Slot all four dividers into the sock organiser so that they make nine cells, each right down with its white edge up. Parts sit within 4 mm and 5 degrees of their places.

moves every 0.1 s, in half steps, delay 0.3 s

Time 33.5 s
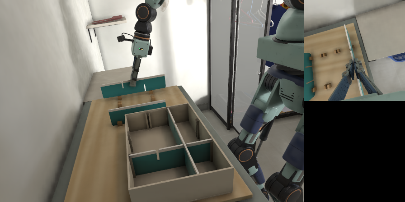C527 R464576457466594495487500599003e554450449

R511464441501526498500
R513484425501532498500
R515494417502536501500
R517500411502538501500
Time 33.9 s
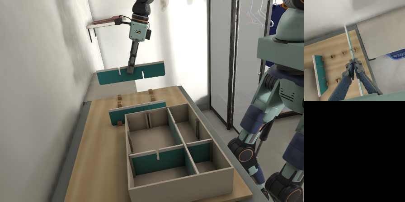C527 R465562451466594498497501600003e559443439

R517500411500538500500
R516500413500538500500
R516500415500538500500
R517500411501538498500
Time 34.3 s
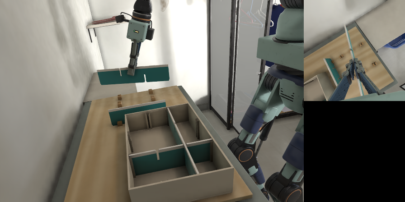C527 R468560432466594508524500597003e562442419

R517500411501538498500
R516498413500538500500
R516500413500536500500
R516500413502536501500
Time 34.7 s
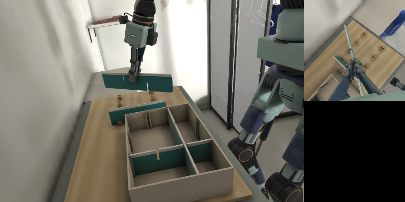C527 R472560413471594517550500586003e565445400

R516500413502538501500
R517500411500538500500
R518500414500538500500
R516500415500538500500
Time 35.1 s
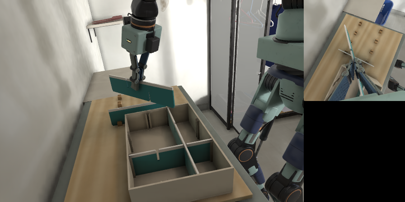C527 R476560394476594525572500569003e568452385

R517500411500538500500
R516500413500536500500
R516500415499536502500
R516504424498532501500
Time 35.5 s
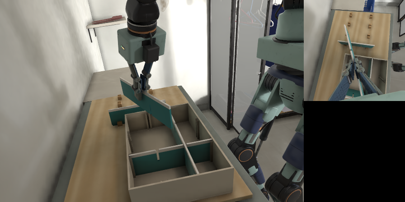C527 R479560375485594531589499545003e568463374

R513508435498528499500
R508512454500520500500
R505516472500512500500
R503514488
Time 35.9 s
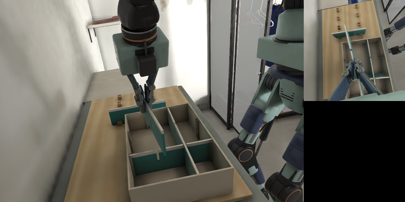C527 R483560357492594534598500521003e565474368

R499510498498502499500
R498506499
hold
hold
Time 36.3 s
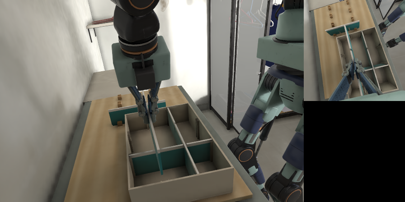C527 R484563352495594535599500513003e563479367

hold
R502502501
R505508503
R505516503500498500500
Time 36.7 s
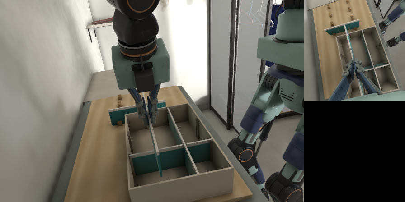C527 R484564352496594534599500513003e563479367

R504524501
R502532501
R500538500
R500544500
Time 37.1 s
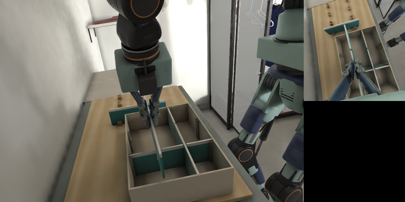C527 R485567352495594534599500514003e564479366

R500550500
R500548500499500502500
R500542500
R500526500e500516492
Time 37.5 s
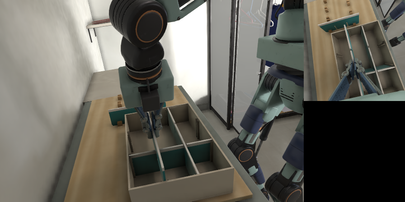C527 R485577352496594534599500514003e563483365

R500514500
R500506500
hold
hold
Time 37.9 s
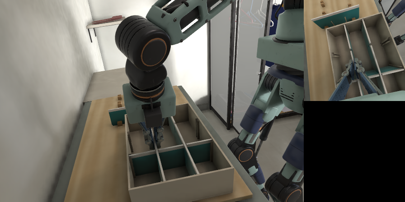C527 R485583352495594534599501514003e562487364

R500504500501500498538
R500502500
R500498500500500500500
R500492500
R500484500
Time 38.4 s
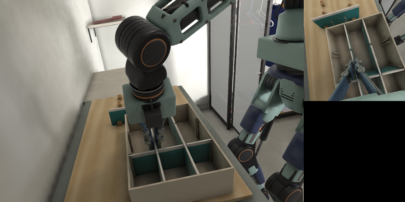C527 R485583352495594534599500514015e562487364

R500472500
R499450502500498500500
R498436506500496500500
R497438512500488500500
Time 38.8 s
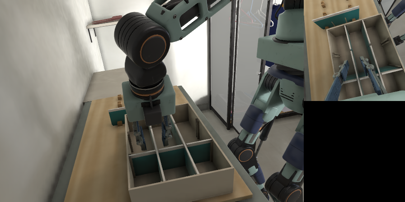C527 R485580352495594534599500514044e563485364

R496450522500480500500
R493472533500472500500
R489488541500466500500
R487498542501462498500
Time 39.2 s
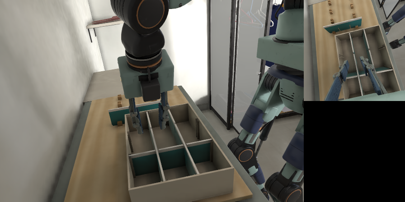C527 R484567355492594533597501522044e566475366

R487500542501462498500
R488500545500462500500
R488500545500462500500
R489500543500462500500
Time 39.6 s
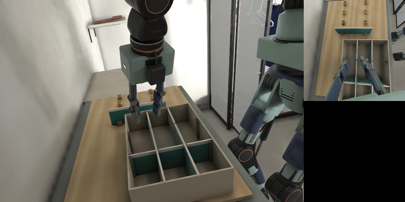C527 R481566364484594530588500548044e569466371

R488500545500462500500
R488500545500462500500
R489500543500462500500
R489500543498460499500
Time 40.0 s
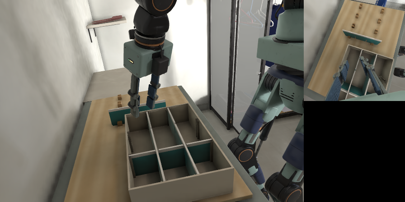C527 R479566374476594524570500571044e570457378

R486498544498462499500
R488500545500462500500
R489500543500460500500
R489500543500462500500
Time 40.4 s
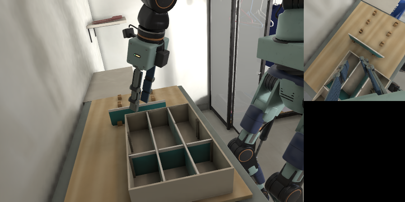C527 R476566383470594515547500589044e568450388

R488500545500462500500
R489500543501462498500
R489500543501462498500
R487502540498464499500
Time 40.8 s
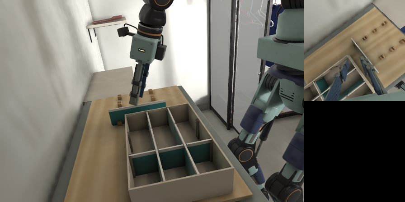C527 R474566393467594506518500598044e565445401

R491508533498470499500
R494512523500478500500
R496514514500486500500
R498514508
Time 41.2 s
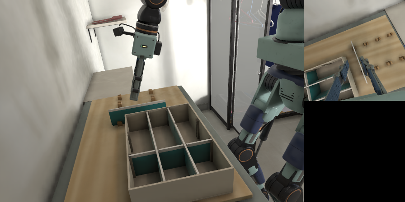C527 R471567402467594497492500600044e561444414

R499512504
hold
R501504498
hold
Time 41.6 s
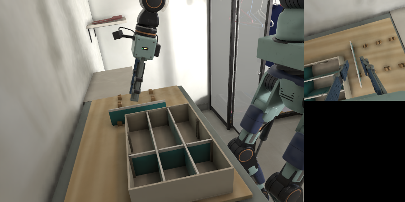C527 R471570404467594495486500599044e559445418

R500500500
hold
hold
R500512500
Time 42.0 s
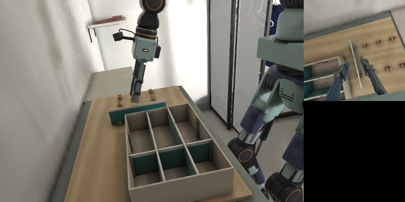C527 R471570403467594495486500599044e558445417

R500526500
R500546500
R500556500500502500484
R500548500
R500532500500500500460
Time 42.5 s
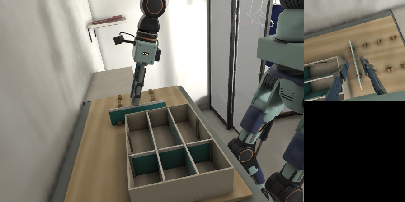C527 R471576403467594495486500599044e556448417

R502518501500500500467
hold
hold
hold
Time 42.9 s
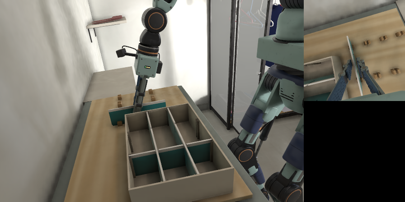C527 R471583404467594496487500599006e552452416

R500490500
R500476500
R500452500
R500434500
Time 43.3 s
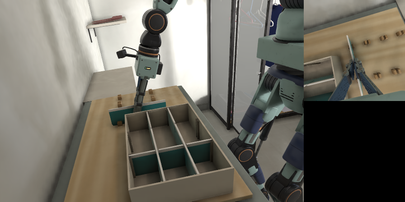C527 R471583403467594496487500599003e552451416

R504422493
R509422482
R520438464501500498500
R529460444
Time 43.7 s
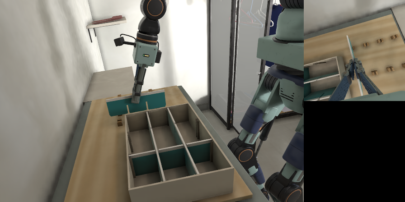C527 R471570403467594496487500599003e559445417

R540482426
R547494413
R548498409
R548500411
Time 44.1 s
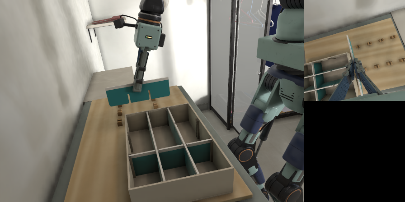C527 R478560391468595496487500599003e567440412

R543504420498498499500
R536508435
R524512455
R513516472
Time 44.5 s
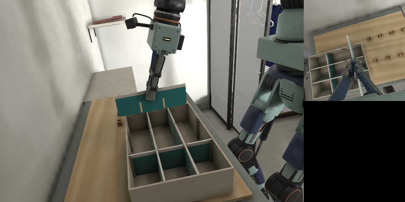C527 R488560372468594495487500599003e574439403

R505514487
R503508497
R502504501
R499502502
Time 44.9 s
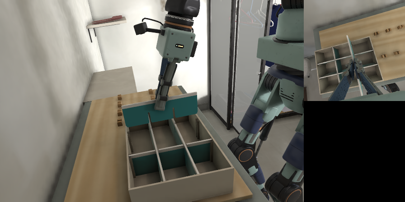C527 R491563365468595495486501599003e574440398

hold
hold
hold
R498504499502500501500
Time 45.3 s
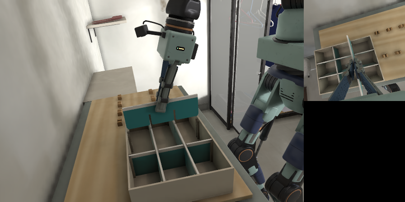C527 R491564366468595495486501599003e574440398

R498510499502502501500
R498520499502502501500
R500526500
R500532500
R502538501
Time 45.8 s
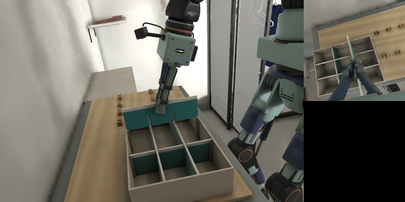C527 R491566366468595496487500599003e573442397

R500546500
R500548500
R500544500
R500538500
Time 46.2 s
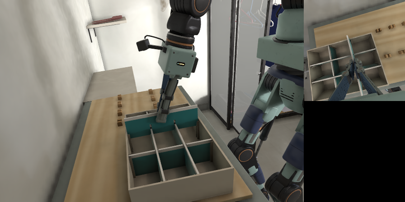C527 R491574366468594496487500599003e570445394

R500526500
R500516500
hold
hold
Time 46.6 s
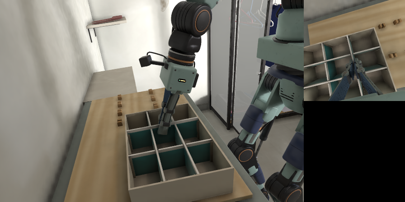C527 R491582366467594496487499599003e567450391

R502504501500500500538
R502502501
R500498500
R500492500
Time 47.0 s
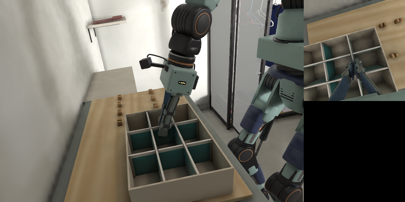C527 R491583366467594496487500599007e566450391

R500486500
R500474500
R502452501
R505434503
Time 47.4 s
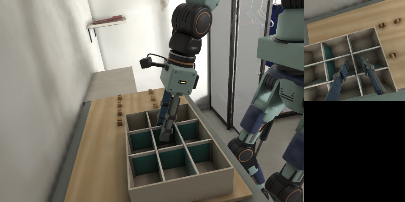C527 R491581365467594496487500599044e567449391

R518422511
R531418516
R549422525
R560434532
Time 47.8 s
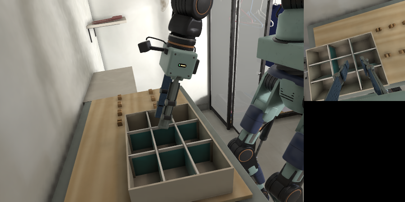C527 R493568367467594496487500599044e574441396

R560446532
R554454531
R540468523502500499500
R524482512
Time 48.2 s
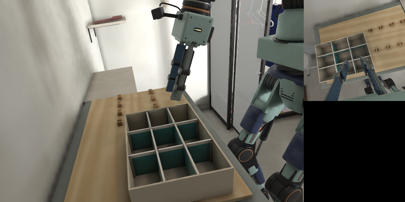C527 R505553372467594495487500599044e588431406

R511494505
R503498503
hold
hold
